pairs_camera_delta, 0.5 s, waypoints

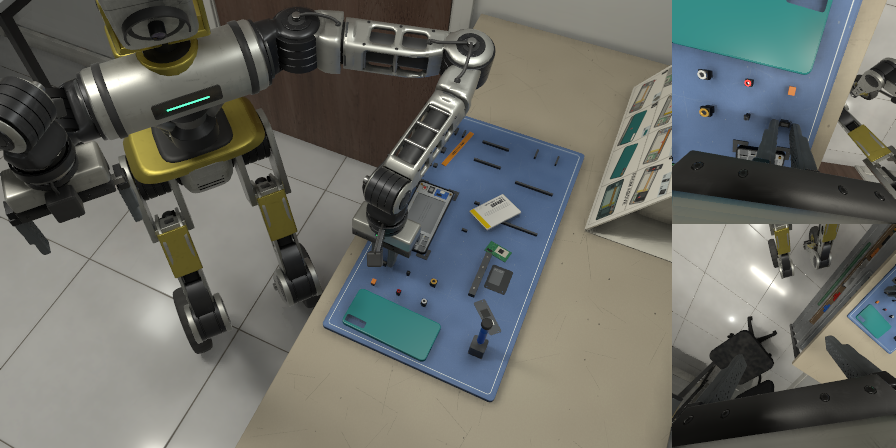R -319 4 825, 4 55 83, 92 -35 19, 110. L 91 62 1188, 4 55 84, -87 -38 30, 17. Base. Camera 1059, -4 -55 -83

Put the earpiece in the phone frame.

R: position x=+0 y=+0 z=+0 rotation rx=+0.1 ry=+0.0 rz=+0.0 | L: position x=+0 y=-1 z=+0 rotation rx=+0.0 ry=+0.0 rz=+0.0 grip=-6 | base forward=+0 left=+0 turn_left=-0.1
